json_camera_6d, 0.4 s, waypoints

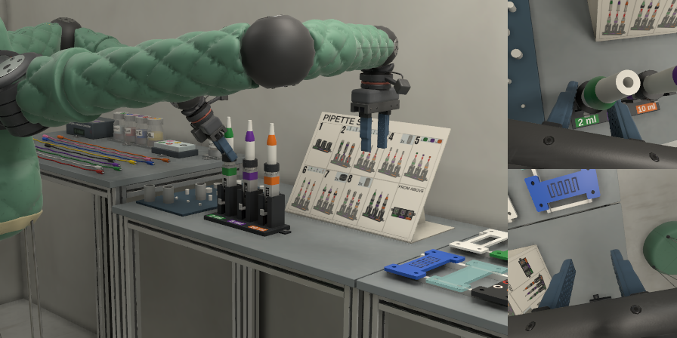R 258 -53 1805, 0 98 21, -71 15 -69, 46. L -66 -38 2224, 53 75 38, 39 19 -90, 37. Camera 591, 0 -98 -20
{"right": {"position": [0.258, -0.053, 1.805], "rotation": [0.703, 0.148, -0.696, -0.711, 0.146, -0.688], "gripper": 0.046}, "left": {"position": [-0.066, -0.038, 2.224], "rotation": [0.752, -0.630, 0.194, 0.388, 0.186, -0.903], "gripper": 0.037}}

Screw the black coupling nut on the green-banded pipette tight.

{"right": {"position": [0.259, -0.053, 1.805], "rotation": [0.703, 0.149, -0.695, -0.711, 0.146, -0.688], "gripper": 0.046}, "left": {"position": [-0.066, -0.039, 2.225], "rotation": [0.794, -0.516, -0.321, -0.250, 0.204, -0.947], "gripper": 0.031}}
